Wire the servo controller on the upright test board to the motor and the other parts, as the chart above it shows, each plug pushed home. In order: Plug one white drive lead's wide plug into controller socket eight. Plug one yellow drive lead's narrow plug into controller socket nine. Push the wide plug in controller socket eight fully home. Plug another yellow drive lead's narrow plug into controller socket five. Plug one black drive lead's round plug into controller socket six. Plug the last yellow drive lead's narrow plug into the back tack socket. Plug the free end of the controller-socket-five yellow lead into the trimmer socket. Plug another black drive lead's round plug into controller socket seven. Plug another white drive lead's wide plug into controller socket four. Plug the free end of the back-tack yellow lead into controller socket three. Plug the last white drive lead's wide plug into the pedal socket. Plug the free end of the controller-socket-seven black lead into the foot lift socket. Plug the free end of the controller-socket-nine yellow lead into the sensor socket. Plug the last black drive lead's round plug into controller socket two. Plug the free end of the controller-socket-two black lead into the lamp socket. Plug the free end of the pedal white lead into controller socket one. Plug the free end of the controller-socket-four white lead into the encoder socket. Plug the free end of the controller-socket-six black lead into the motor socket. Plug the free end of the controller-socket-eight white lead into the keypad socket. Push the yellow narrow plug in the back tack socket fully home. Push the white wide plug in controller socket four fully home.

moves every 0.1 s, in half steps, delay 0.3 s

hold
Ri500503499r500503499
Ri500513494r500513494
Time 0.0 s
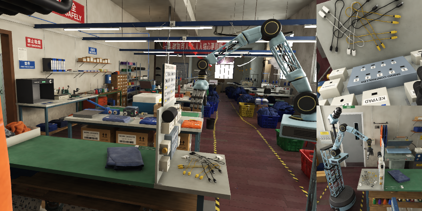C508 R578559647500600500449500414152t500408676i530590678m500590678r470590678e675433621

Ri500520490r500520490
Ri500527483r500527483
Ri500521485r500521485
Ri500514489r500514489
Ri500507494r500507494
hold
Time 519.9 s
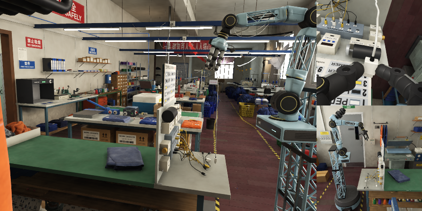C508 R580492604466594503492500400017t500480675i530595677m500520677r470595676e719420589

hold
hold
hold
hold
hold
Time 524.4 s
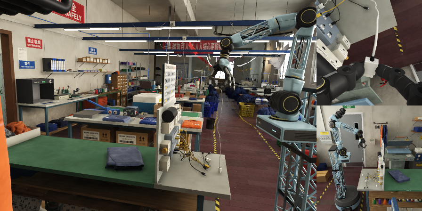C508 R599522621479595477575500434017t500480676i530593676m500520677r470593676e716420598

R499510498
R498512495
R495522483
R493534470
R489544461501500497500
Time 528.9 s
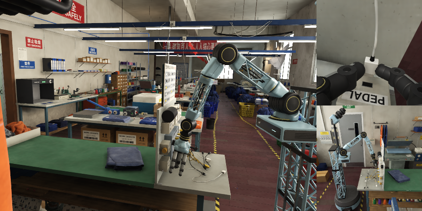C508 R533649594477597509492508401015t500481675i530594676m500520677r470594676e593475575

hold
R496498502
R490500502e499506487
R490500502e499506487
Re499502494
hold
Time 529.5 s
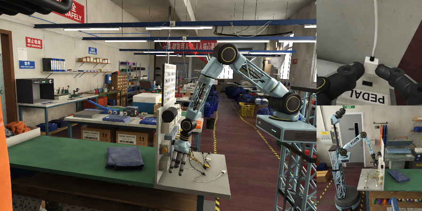C508 R533648594477597509492508401016t500480676i530593676m500520677r470593677e593475574

hold
hold
R497500499
R494500501501502502500
R491500500
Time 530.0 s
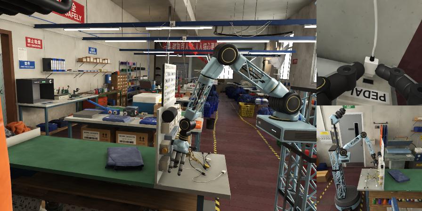C508 R532648595477597509492508401016t500480676i530594676m500520677r470593677e593475573

R491500500501502502500
R491498500501502502500
R491498500
R491500500501500502500
R489500500
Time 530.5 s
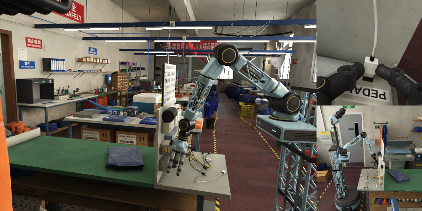C508 R530648595476596510490508401016t500480676i530594676m500520677r470593677e593476572

R490500502
R493500503
R493500503t500511495i500501500m500485494r500501499
R490500502t500513495m500481493
R488502503t500515494m500478491
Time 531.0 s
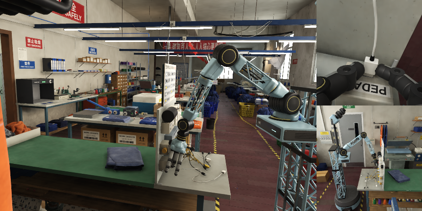C508 R528648595475596511490508401016t500480676i530594676m500520677r470593677e593477571

R488502503t500517492m500475489
R500500500t500520491m500471487
Rm500471486
Rt500520491
hold
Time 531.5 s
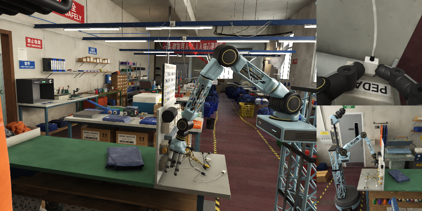C508 R527648595475596510490508401015t500481675i530595676m500519677r470594676e593477570

hold
hold
R500502500t500521491m500469486
R502502499503502501500
R504502498
R505502498503500501500m500470486
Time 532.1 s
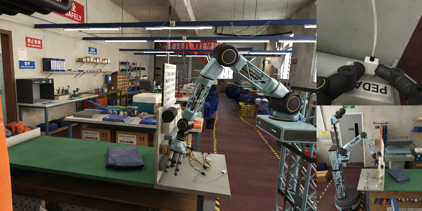C508 R527648595475596511490508401015t500481675i530595676m500519677r470594676e593477571

Rt500515494i500498501m500478491r500499501
R496500502t500510496i500497501m500487495r500497501
R492500501t500509497i500498501m500487496r500498501
R492500501t500510496i500501500r500501500
R490500502t500512495m500483494
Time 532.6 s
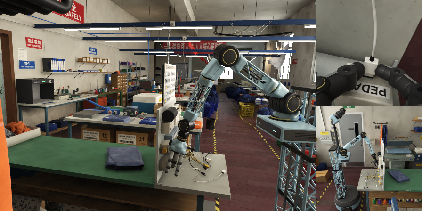C508 R528648594474596512489510401015t500481675i530594676m500519677r470594676e593477569

R488500503t500514494m500479492
R486502504t500516493m500476490
R484502503t500518492m500472488
R498500501500500500500t500521491m500469485
R500502500
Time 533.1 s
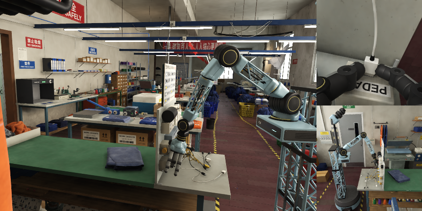C508 R527648595475596512490510401015t500481675i530594677m500520677r470594677e593478568

Rt500520491
Rt500515494m500481491
hold
Rm500480491
Rt500515493m500478490
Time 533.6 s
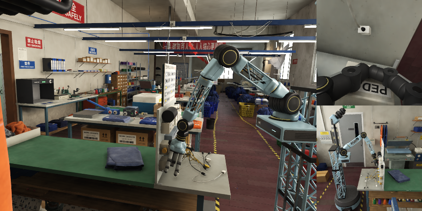C508 R527648595475596512490510401000t500490672i530594677m500507672r470594677e593478568

Rt500513494i500497501m500481491r500496501
Rt500496503i500530480m500508505r500530480
Rt500497503i500531480m500506505
Rt500499502m500505504
Rt500502500m500499501r500509493
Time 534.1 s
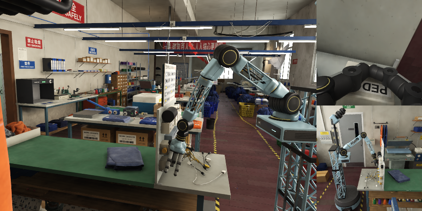C508 R527648595475596512490510401000t500490673i530594677m500507674r470593677e593478568

Rt500503500m500496500
Rm500496500
Rt500502499m500495498r500499501
R504500498501500502500
R508498499t500495500m500503499
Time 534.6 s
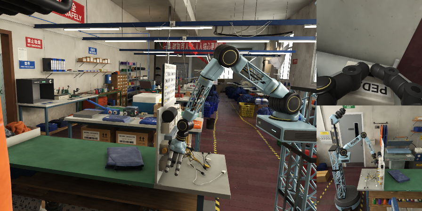C508 R527648595475596512490510401000t500489676i530624657m500511678r470625657e593478568

R518494496t500486500m500513500r500501500
R528490494t500484500m500516500
R537488490m500512501
R542486490t500493500
R542484490
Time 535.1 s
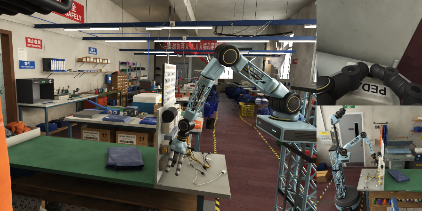C508 R530647594474596513490510401011t500482676i530624657m500516677r470625656e594475569

R544480490m500501500
R545472489t500497500m500503500
R551462486t500494500m500506500
R553452487t500491500m500509500
R555446487t500489500m500511500
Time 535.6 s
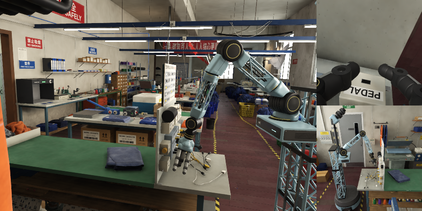C508 R541643591474596513489510401030t500472676i530624657m500525678r470624658e600467570

R558444492499502498500t500488500m500512500
R559444500498502495500t500488500m500512500
R561444519498504490500t500488500m500511500
R563446538496504486500t500488500m500511500
R564446553495506483500t500488500m500511500e552460499
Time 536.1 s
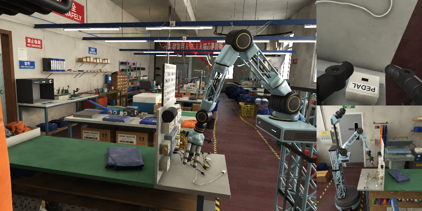C508 R554631588474596512489510401053t500461676i530625657m500538678r470624658e611456569

R567448562493508479500t500487500m500512500
R567448564493508479500t500487500m500512500
R568448566495506478500t500487500m500512500
R569448568494506476500t500488500m500511500
R566448567492508477500t500488500m500511500
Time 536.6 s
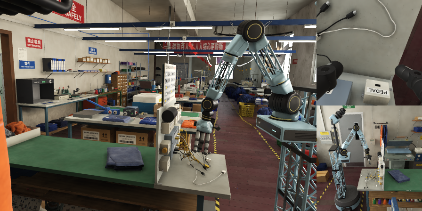C508 R573614600487599508486506401092t500442676i530625657m500557679r470624658e628441572

R566448567492508477500t500488500m500510500e530480519
R567446569492506477500e528482518
R566448567493506479500m500503499e524484520
R563452564493506479500t500499499e519486522
R555460555494506481500
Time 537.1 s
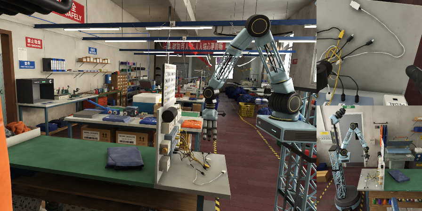C508 R592600618506600501481502402126t500424676i530625657m500574679r470624658e639433579

R537470539496504486500
R521482523500502489500
R509492511
hold
hold
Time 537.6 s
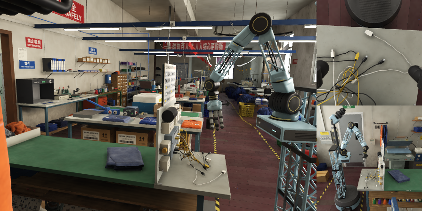C508 R605590630519598495477499403130t500423676i530625657m500575678r470624658e643430584

R500500500500500500500
R498500501
R496500502 B498500500
R492500501 B496500500
R489500500 B494500500
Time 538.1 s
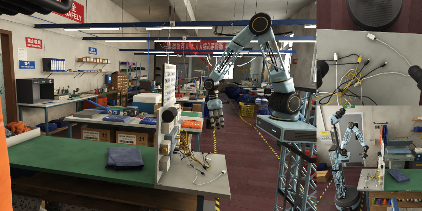C508 R606589632521598495477500403130t500422675i530625657m500575678r470624658e643431584

R485500500 B492500500
R478500501 B490500500
R477498501 B488500500
R475500502 B487500500
R470500502 B486500500
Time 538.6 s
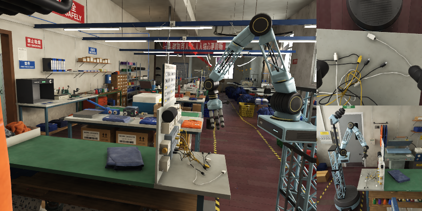C508 R606589632521598495477500403130t500422675i530625657m500575678r470624658e644432583

R468500501 B485500500
R468500501 B484500500
R469498503e480512494 B484500500
R469500503e479512492 B484500500
R470500500 B484500500
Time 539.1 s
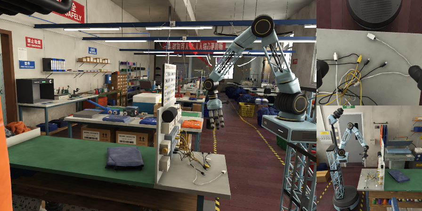C508 R606589632521598495477500403130t500422675i530625657m500575678r470624658e647434582

R470500502 B485500500
R473500503 B486500500
R475502502 B487500500
R476500500 B488500500
R482498499 B490500500
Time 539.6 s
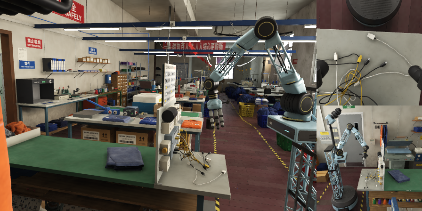C508 R606589632521598495477500403130t500422675i530625657m500575678r470624658e650438581

R486500502 B492500500
R488500503 B495500500
R492500501 B497500500
hold
hold
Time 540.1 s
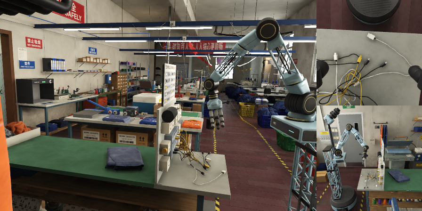C508 R606589632521598495477500403130t500422675i530625657m500575678r470624658e652439580

hold
R503516501501510502500t500503500m500498500
R504536500502522505500t500506500m500494500
R506564499505540511500t500509500m500491500
R506586499506554515500t500511500m500489500e464526507
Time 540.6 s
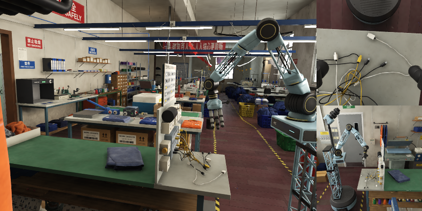C508 R606590632521598495474500403129t500423675i530625657m500575678r470624658e652440581

R510600498510564518500m500489500e455534507
R510606498512568519500t500506500m500489500e452536510
R512606497514568518500t500506500m500489500e448542512
R515604495517568514500t500507500m500489500
R518596490519570509500t500508500m500489500
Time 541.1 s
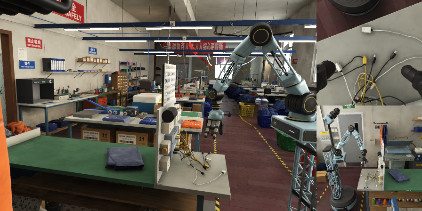C508 R608613631506600496431501428102t500435675i530625657m500560678r470624658e641448582

R520588485520572506500t500509500m500489500
R522578480521570504500t500509500m500488500e451562458
R521572478520566500500t500509500m500488500e452574421
R516564478519560498500t500509500m500488500e455588393
R515558478516554497500t500510500m500489500e465596380
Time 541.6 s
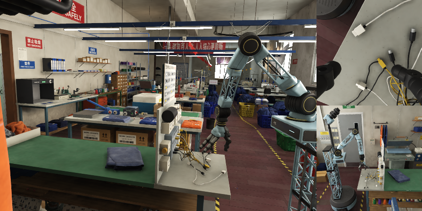C508 R612638629501599512401503485075t500445676i530625657m500543678r470624658e626463578

R514556483514548496500t500511500m500489500e473602383
R514558487511538495500t500512500m500496500
R512558488507528497500t500512500m500496500
R512552493504514498500t500512500
R512542497t500504500m500499500
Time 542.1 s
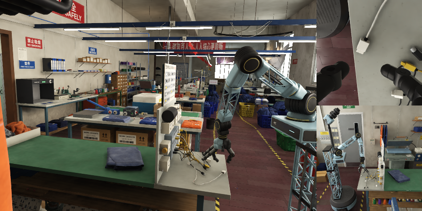C508 R617653625512597522405505531047t500457676i530625657m500527678r470624658e618483554

R508530499500500500500t500505499i500499501m500489497r500499500
R504520500t500501500i500500499m500499500r500501499e492514506
Rt500504501e496508502
Rt500504501
Rt500503499i500503497m500496499
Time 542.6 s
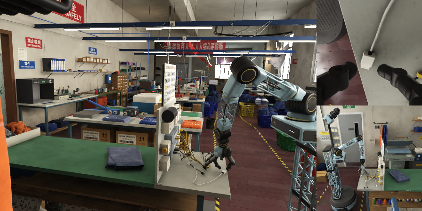C508 R619665623516596523409505540029t500469675i530624657m500521677r470622660e613497550

R500500500t500509497i500501499m500485495r500499501
Rt500501500i500503497m500502501r500503497
R500504500500496500500i500503497r500503497
R498506501500494500500i500506494m500509503
R498508501500494500500r500503497
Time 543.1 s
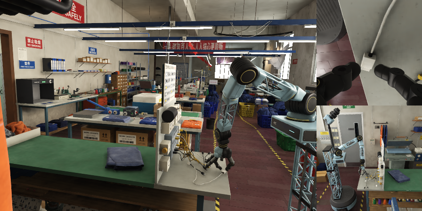C508 R619665623515596523409505540017t500475675i530619662m500515675r470622659e612498550

R498510501500494500500
R500512500
R500510500
R500510500i500506495
R500508500
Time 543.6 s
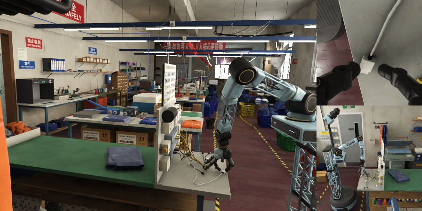C508 R619668623514596524407505536027t500474676i530619662m500524678r470622659e611499553

R500506500
R500506500
R500506500
R500500500
hold
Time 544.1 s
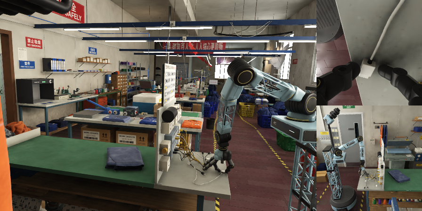C508 R619670623514596524407505536027t500474676i530624657m500524678r470622659e610500554

hold
Rm500501500
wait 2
R503506501
R503512501t500502500m500499500r500502498
Rt500505500m500496501
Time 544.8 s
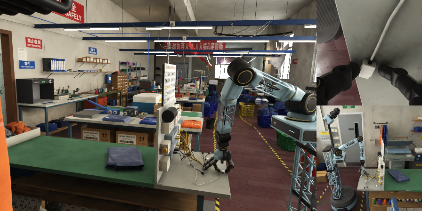C508 R619670623514596524407505536028t500474676i530625657m500524678r470622659e610500554

R502510499m500497501
Rt500505500
Rt500505500m500497501
Rt500505500
Rt500505500m500497501
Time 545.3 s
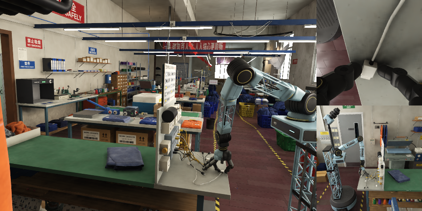C508 R619670623514596524407504536023t500477676i530625657m500523677r470621660e610500555

Rt500504498m500495499
Rt500512495i500496503m500482494r500500499
Rt500520491i500493506m500470487r500496503
Rt500522490i500493506m500469486r500493505
Ri500492506r500494504
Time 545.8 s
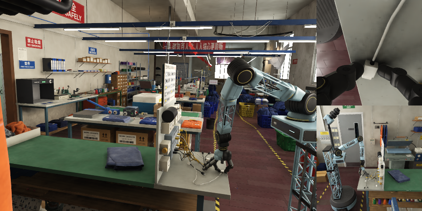C508 R619670623514596524407504536020t500480676i530624657m500522677r470621660e610500555

R500506500i500492506r500497502
R500498500i500492506r500499500
R500486500i500492505
R499472503t500519492i500493505m500473489
R498464501t500513495i500495503m500481493r500503498
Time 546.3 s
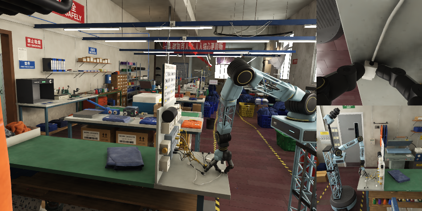C508 R619670623514596524407505536016t500481675i530613667m500520676r470605672e610500555

R500460500t500509497i500495503m500488496
R501460502i500499500m500487496r500505497e520478471
R502474499i500499500
Ri500498501
Ri500496502
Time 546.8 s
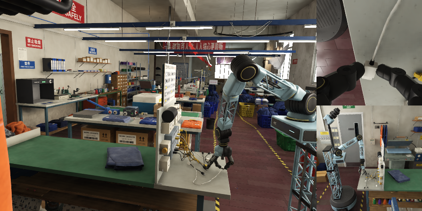C508 R619661624514596524407505536017t500480675i530603673m500521677r470603674e614493550

R499500503i500496502
Rr500501499
R498498496i500497501
R495492493
R492482486501498502500t500509497i500497501
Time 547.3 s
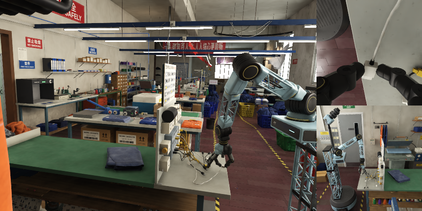C508 R619659623514596524407505536017t500480675i530600674m500521677r470607671e615493549

R487470475502496504500i500497501
R480460465502494504500
R473450453502494504500
R468442446503494503500t500510496m500485495
R461436441503494501500t500513495m500481493e568460431
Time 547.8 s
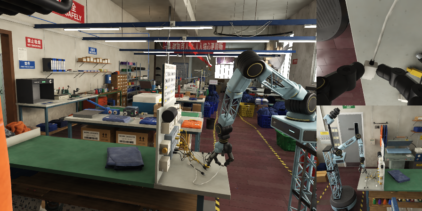C508 R616653618512596525406503533017t500480675i530595676m500521677r470603673e621488542

R457432436503492501500t500515494m500478491e571458443
R451430434503492501500t500517493m500475490e575470432
R452430429504494498500t500519492m500472488
R452428429504494498500t500521491m500469486
R453426433504492498500m500470486
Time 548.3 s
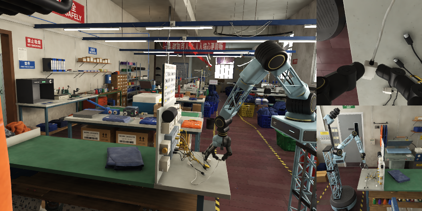C508 R605636602508596527404500527016t500481675i530595676m500520677r470603673e639478524

R455424437502492499500
R457420436e560486463
R459418435499494498500e556484469
R459418437501494497500
R460418439502494499500
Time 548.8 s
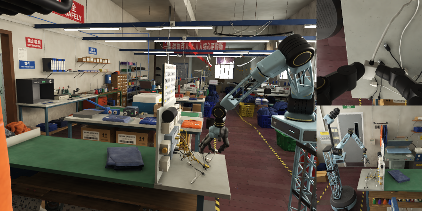C508 R594618586507595530402500522016t500481675i530595676m500520677r470603673e655474512

R461418441500494500500
R462416443e535482496
R464418448499496498500e531486495
R469424455499494498500e524486500
R476430465
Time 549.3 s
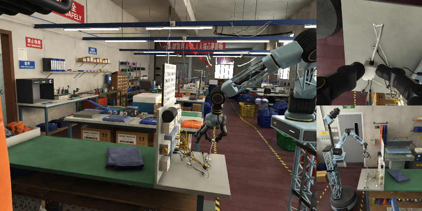C508 R583593568505595531401500517016t500481675i530595676m500520677r470603673e670468506

R481436478500496500500
R485440485500496500500
R489442490500496500500
R490442491500496500500t500516493i500499501m500476490r500504497e512484508
R490442493499496498500t500512495i500498501m500482493e511486506
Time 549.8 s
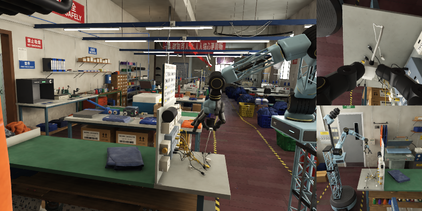C508 R577574559504595531401500513016t500481675i530595676m500520677r470603673e676463508

R493444499t500509497m500488496
R500448509502498499500t500510496i500499500m500486495
R504450518502496499500
R509450526t500509497i500501499m500487496
R510454533502498499500r500507496
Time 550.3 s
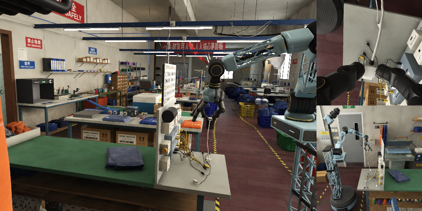C508 R575560558504595531401501510017t500481675i530593677m500521677r470601675e679459510

R512456538m500487495e515480515
R514456537503498501500e517482514
R514454537504498500500
R512456538504498498500t500510496i500501500m500485494
R513460540t500509496m500487495
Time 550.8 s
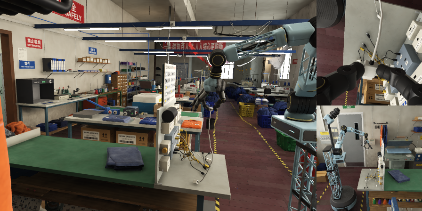C508 R578546567503595532400500508017t500480676i530594676m500521677r470606672e685451516

R513464540502498499500
R513468540
R511474541t500509497
R508480542502498499500e503488516
R508482542e502490514
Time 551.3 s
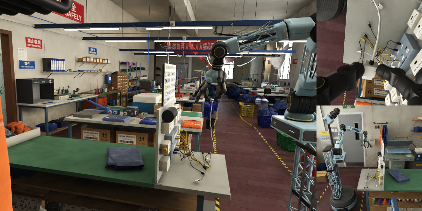C508 R581537576502594534400500506017t500480675i530595676m500521677r470607671e688446521

R511482541e504488518
R512482543e504486520
R510482544500498500500e504486520
R508482542e503486521
R510482542e503486521
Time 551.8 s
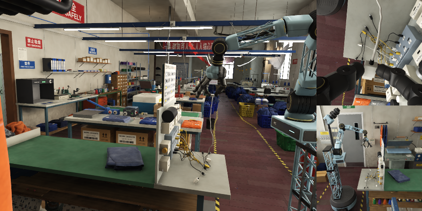C508 R584531587502594534400500505017t500480676i530595676m500521677r470607671e689442527

R509484540500498500500e504488518
R507484536
R507486530
R504492520502500499500
R502496510
